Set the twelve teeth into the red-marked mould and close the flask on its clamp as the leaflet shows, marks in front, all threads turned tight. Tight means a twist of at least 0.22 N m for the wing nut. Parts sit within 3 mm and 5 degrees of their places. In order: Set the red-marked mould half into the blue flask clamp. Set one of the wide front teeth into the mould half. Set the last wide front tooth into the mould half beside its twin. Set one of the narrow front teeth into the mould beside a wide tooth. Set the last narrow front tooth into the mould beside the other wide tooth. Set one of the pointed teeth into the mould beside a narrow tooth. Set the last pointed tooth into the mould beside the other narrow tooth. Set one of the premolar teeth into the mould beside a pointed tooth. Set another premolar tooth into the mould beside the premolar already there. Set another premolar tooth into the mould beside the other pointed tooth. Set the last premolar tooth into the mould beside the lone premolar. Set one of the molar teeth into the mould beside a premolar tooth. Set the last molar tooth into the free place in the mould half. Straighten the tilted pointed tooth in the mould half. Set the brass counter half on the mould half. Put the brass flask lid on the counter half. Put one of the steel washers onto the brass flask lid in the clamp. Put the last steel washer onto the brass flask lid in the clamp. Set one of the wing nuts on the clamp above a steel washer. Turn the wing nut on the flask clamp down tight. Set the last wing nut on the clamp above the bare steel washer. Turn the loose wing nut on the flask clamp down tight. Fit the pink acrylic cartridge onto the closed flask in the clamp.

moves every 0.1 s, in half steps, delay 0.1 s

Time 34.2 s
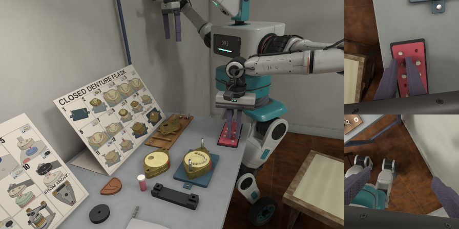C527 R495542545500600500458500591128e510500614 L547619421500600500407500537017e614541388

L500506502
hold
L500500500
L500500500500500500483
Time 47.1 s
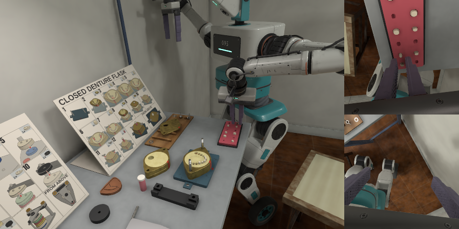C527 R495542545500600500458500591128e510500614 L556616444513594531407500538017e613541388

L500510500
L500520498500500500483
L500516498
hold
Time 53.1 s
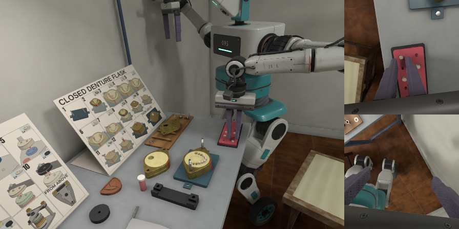C527 R495542545500600500458500591128e510500614 L546617418500600500407500537017e614540389

hold
L500506500
L500516500
L498518500500500500483
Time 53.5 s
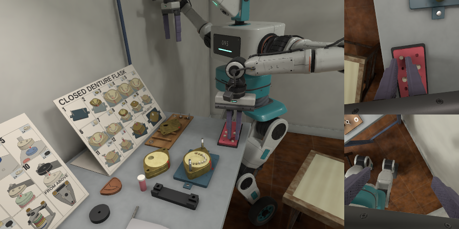C527 R495542545500600500458500591128e510500614 L546619418500600500407500537017e614540389

L498510500
hold
hold
hold
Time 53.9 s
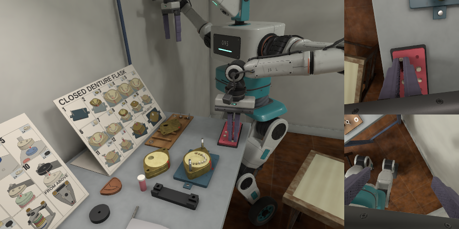C527 R495542545500600500458500591128e510500614 L546620418500600500407500537008e614541388

hold
L500490500
L500476500
L498454500
L496430498500498498500
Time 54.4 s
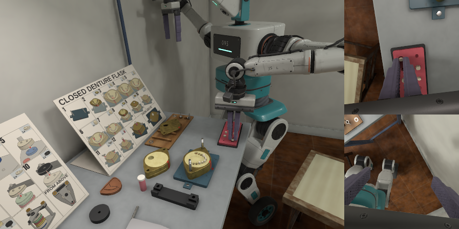C527 R495542545500600500458500591128e510500614 L546614418499600500407499537008e615540389

L488408489500488498500
L479394483500478500500
L459406468500460500500
L432434451500434498500e450452506
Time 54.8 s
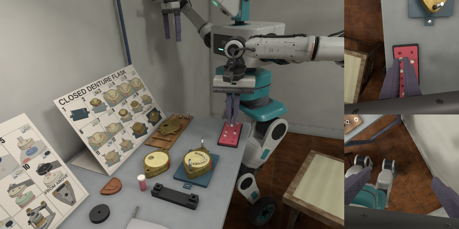C527 R495542545500600500458500591128e510500614 L540593414499600500402499520008e611533389

L413464438500416498500e431454509
L405488429498410500500e427464511
L409516430498412502500e427482511
L417548436498420502500e431498509
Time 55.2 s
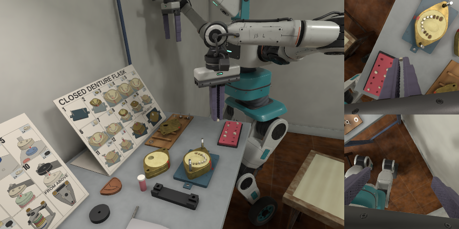C527 R495542545500600500458500591128e510500614 L523589402501600501407501463008e595525392

L436574451498440502500
L463590470498464502500
L485582485498484502500
L496560496498494502500
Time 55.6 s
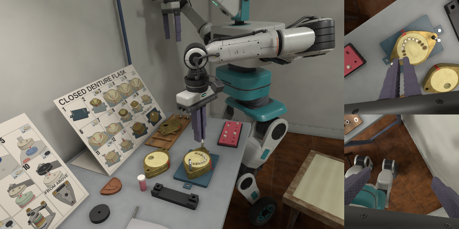C527 R495542545500600500458500591128e510500614 L511606393501600501428501430008e586530392

L500534500
L500514500
hold
hold
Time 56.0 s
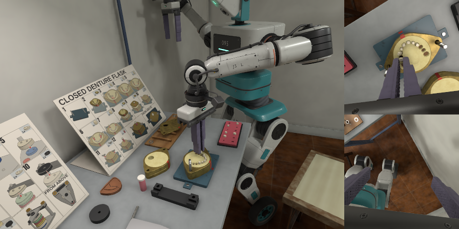C527 R495542545500600500458500591128e510500614 L511611393500600500429500429008e585532392

hold
L502506500
L502510500
L500512500
L500510500
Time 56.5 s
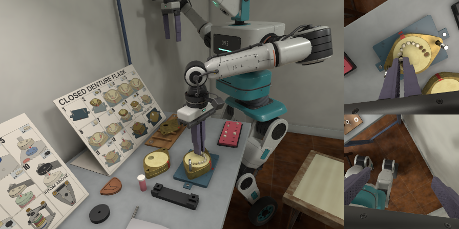C527 R495542545500600500458500591128e510500614 L511612393500600500429500430008e585532392

L500506500
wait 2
L500500500500500500510
L500500500500500500505
hold
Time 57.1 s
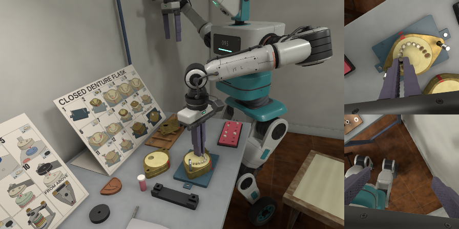C527 R495542545500600500458500591128e510500614 L511613393500600500429500430008e585533391

hold
L500498500
L500482500e502490502
L502462504500502500504e506480504
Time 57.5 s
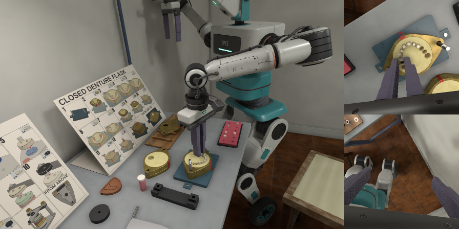C527 R495542545500600500458500591128e510500614 L511612393500600500429500430013e586532392

L509438512500510500500e512474505
L519422527500522500500
L538424550500540500500
L555438571500558500500
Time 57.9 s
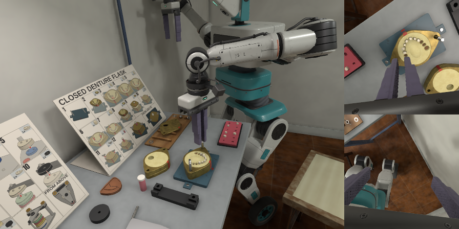C527 R495542545500600500458500591128e510500614 L516596399500600500418500443017e591527392

L564462585500568500500
L570484591500574498500e542500496
L572506594500576496500e536504496
L570526593502574498500e528512495
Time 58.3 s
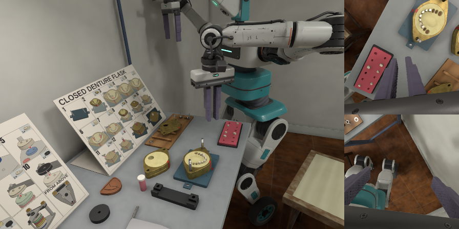C527 R495542545500600500458500591128e510500614 L529591416499600499401499487017e601527391

L562554581502564498500
L551578567502552498500
L534590546502536498500
L517586525502520498500
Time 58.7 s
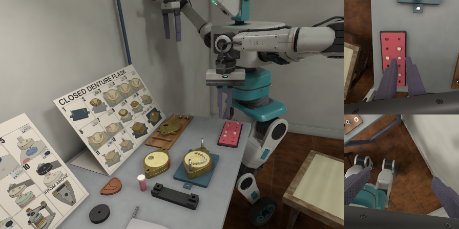C527 R495542545500600500458500591128e510500614 L542607433499600499406500534017e603532389

L508564510
L504542502
L500520500e498500500
hold
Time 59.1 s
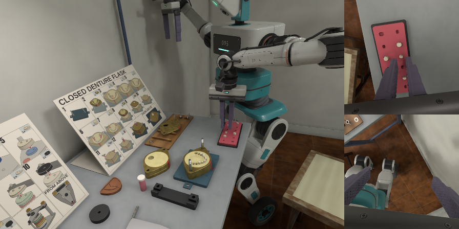C527 R495542545500600500458500591128e510500614 L543617434500600500407500537017e601535389

hold
hold
L500510500
L500520500500502500483
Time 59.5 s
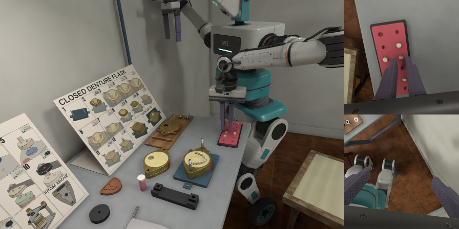C527 R495542545500600500458500591128e510500614 L543618434500600500407500537017e601535389

L500516500
hold
hold
L500498500
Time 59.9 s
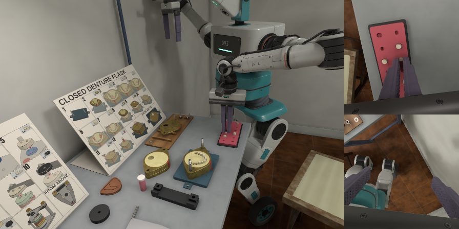C527 R495542545500600500458500591128e510500614 L543620434500600500407500538008e600535389

L500484500
L500468498500498500500
L498446498
L494424494500494500500
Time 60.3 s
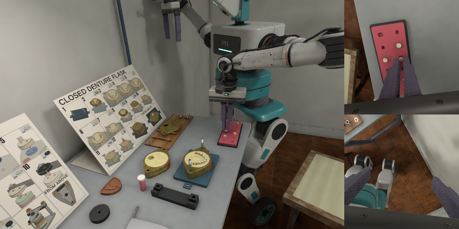C527 R495542545500600500458500591128e510500614 L543615434500600500407500537008e602534389

L487408483500486500500
L477402473500474498500e502462510
L460416454500456498500
L443438433500438500500
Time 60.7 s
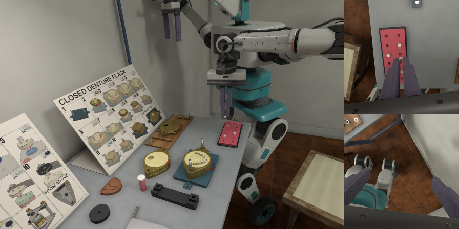C527 R495542545500600500458500591128e510500614 L537593428500600500401500517008e603527391

L434468419500426500500
L428490412498420500500
L426504410498418500500e453484510
L426514412498420502500
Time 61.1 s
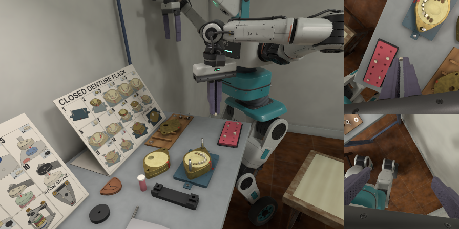C527 R495542545500600500458500591128e510500614 L524588412501600501406501466008e595524392

L434538419496428502500
L445568431496440502500
L464584454498460502500
L483582477498478502500
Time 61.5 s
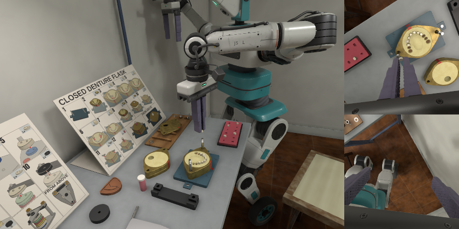C527 R495542545500600500458500591128e510500614 L511598396501600501434501425008e585527393

L494564490e490516498
L498542498
L498520500
L500508500500500500500
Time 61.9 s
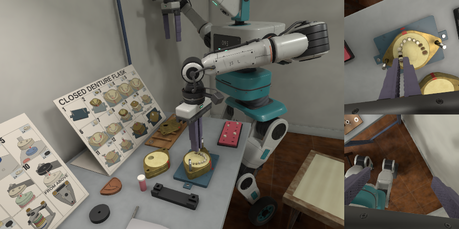C527 R495542545500600500458500591128e510500614 L509610394500600500439500421008e583530393

hold
hold
L500506502
L502512502
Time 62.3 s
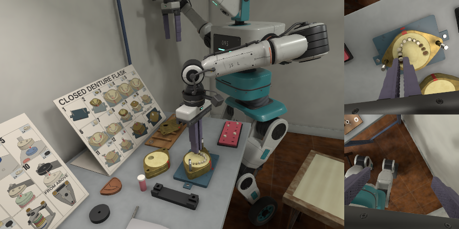C527 R495542545500600500458500591128e510500614 L509611394500600500439500421008e583530393

L502512500
L500510500
hold
hold
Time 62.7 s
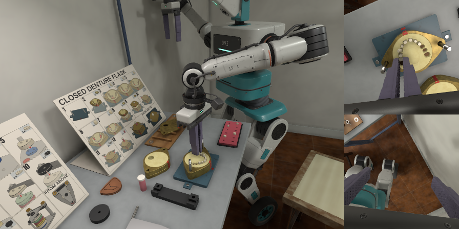C527 R495542545500600500458500591128e510500614 L509613394500600500439500421008e583531392

L500500500500500500510
L500500500500500500505
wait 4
L500498500
L500482500
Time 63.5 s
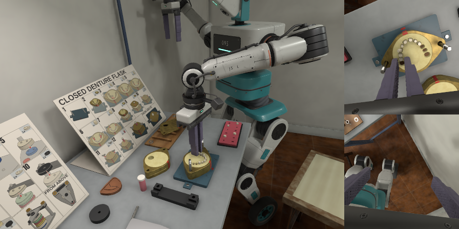C527 R495542545500600500458500591128e510500614 L509613394500600500439500421013e583531392

L504462504500502500504
L515438517502510502500
L528424533504522504500
L545428556508538506500e560486493
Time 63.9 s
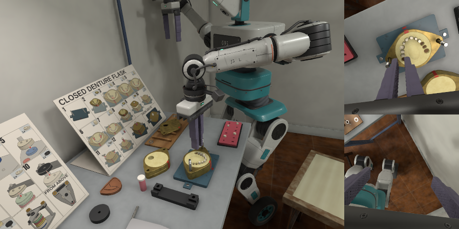C527 R495542545500600500458500591128e510500614 L511603397498600501435500424012e589528392

L564442577512552509500e572496491
L574462588514560509500e574510492
L580480594516562507500e569524491
L581492596518564505500e554526495
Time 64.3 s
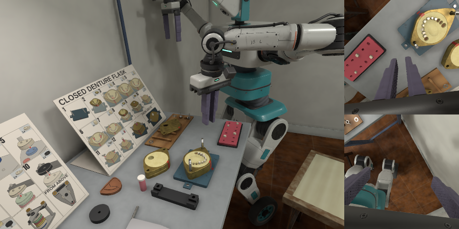C527 R495542545500600500458500591128e510500614 L528591416494599512408499461017e605530390

L585502596518564501500
L585512596518564499500
L584526594518562499500
L578548586518558497500
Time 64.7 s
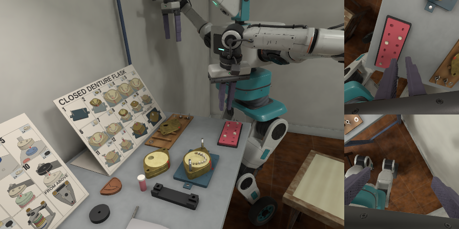C527 R495542545500600500458500591128e510500614 L544593435500597524400499503017e614536389

L568568575516550495500
L550580552512536495500e492514498
L529582531506520498500
L513566515504510500500
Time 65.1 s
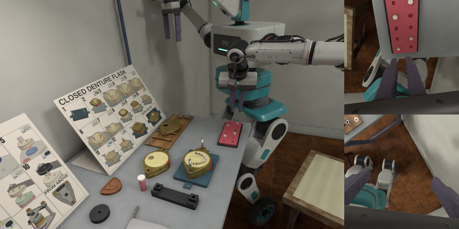C527 R495542545500600500458500591128e510500614 L558610449512594531407500536017e613540388

L506542504
L500520500
hold
hold
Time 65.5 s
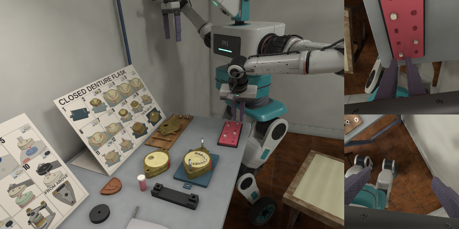C527 R495542545500600500458500591128e510500614 L558616450513594532407500538017e613541388

hold
L500506498
L500514498
L500514500
L500512500500498500483
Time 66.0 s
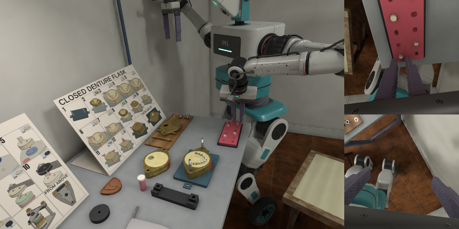C527 R495542545500600500458500591128e510500614 L558618450513594532407500538017e612542388

hold
hold
hold
hold
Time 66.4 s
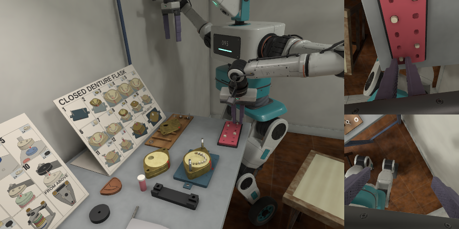C527 R495542545500600500458500591128e510500614 L558619450512594532407500537008e612542388

hold
L500498500
L500484500
L496466498500504500500
L487448481500512500500
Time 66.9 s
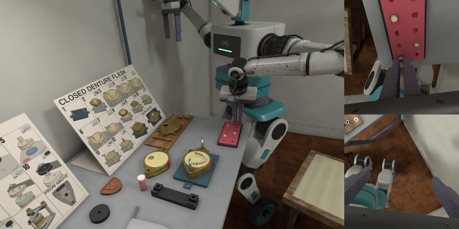C527 R495542545500600500458500591128e510500614 L558615449512594532407499538008e613542388

L474436461500520498500
L457442436500534498500
L442456417498546500500e442462503
L434470407498550500500
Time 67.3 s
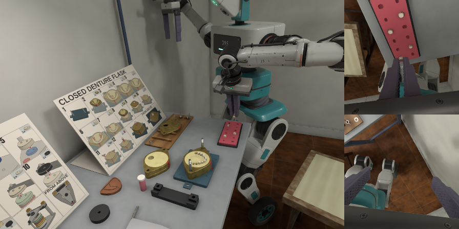C527 R495542545500600500458500591128e510500614 L549603436520594528419499559008e605535389

L431482401498552500500
L431492399498554500500
L429498396498554502500
L429504394498554502500e421494518
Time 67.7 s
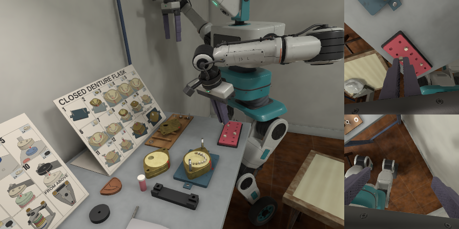C527 R495542545500600500458500591128e510500614 L533600414530594519449499586008e588532391

L429508394498554502500e417494524
L429512394496554502500e419502528
L431518397496554502500e416512532
L436526407496548502500e420518534
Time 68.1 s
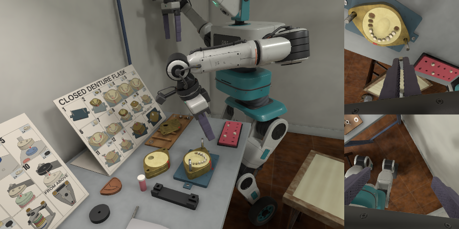C527 R495542545500600500458500591128e510500614 L516602390534594505492498600008e569533397

L446534421496540502500
L466536450496526502500
L485534477496512500500
L496522490
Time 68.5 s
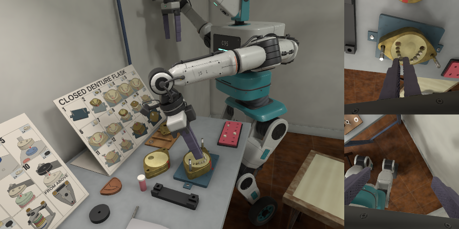C527 R495542545500600500458500591128e510500614 L510608381534594498508499600008e559538402

hold
hold
hold
L500506500
L500512500
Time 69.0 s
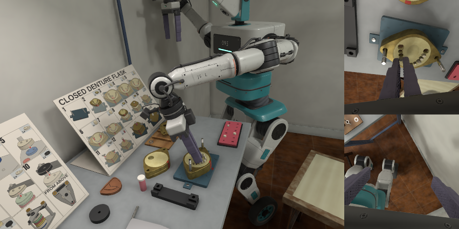C527 R495542545500600500458500591128e510500614 L510610381534594497508500600008e559539402

L500512500
L500510500
hold
hold
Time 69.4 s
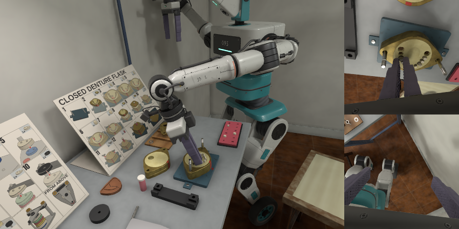C527 R495542545500600500458500591128e510500614 L510612381534594497508500600008e559540402

hold
L502502500500500500510
L502502500500500500505
hold
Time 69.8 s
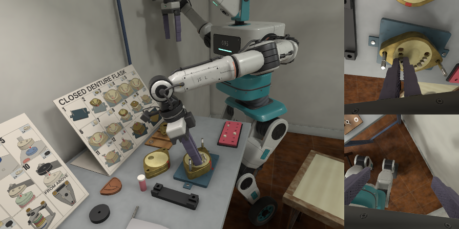C527 R495542545500600500458500591128e510500614 L510612381534594497508500600018e559540402

hold
hold
hold
L500490500
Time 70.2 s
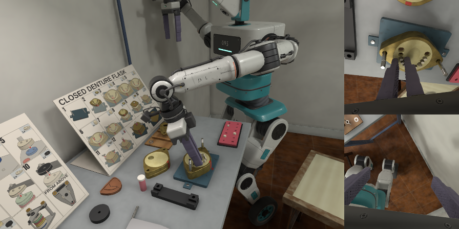C527 R495542545500600500458500591128e510500614 L510612381534594497508500600013e559540402

L502472504500498500500
L513456525500488504504
L529448553500470510500
L544454578499456512500e588462462
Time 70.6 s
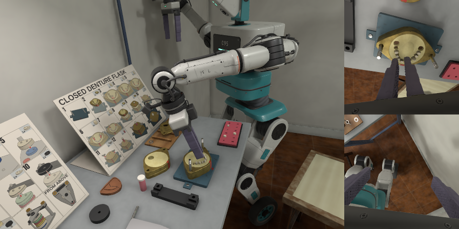C527 R495542545500600500458500591128e510500614 L513604387531595500497501600013e567535398

L553470595499446514500e598468465
L559484605497440516500
L563492609495436514500
L563498611495436514500
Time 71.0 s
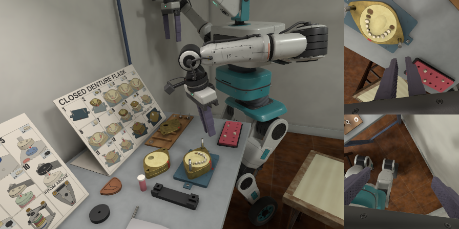C527 R495542545500600500458500591128e510500614 L526599408517598507455501589017e588531391

L563504609493436514500
L563514607491436512500
L561526603492436510500e536500498
L554542591492444508500e512494501
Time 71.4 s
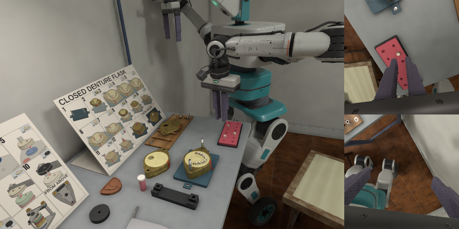C527 R495542545500600500458500591128e510500614 L539602432503600504419500558017e601531390

L545562572492456506500
L530566549496470504500
L515554525500486500500
L506536506
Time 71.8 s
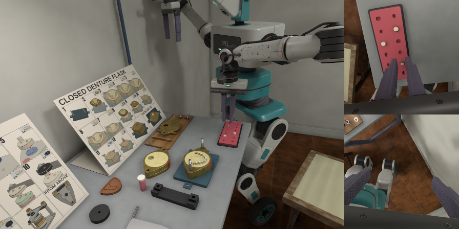C527 R495542545500600500458500591128e510500614 L546615443500600500407500537017e597533390

hold
L500502500
hold
hold
L498508502
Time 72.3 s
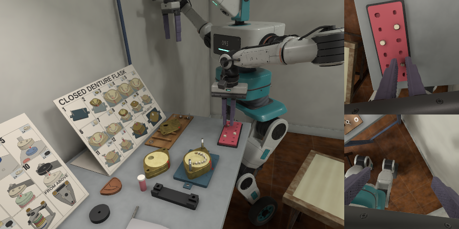C527 R495542545500600500458500591128e510500614 L547617443500600500407500537017e597533389

L498514502
L500514500
L500510500500500502483
L500506500
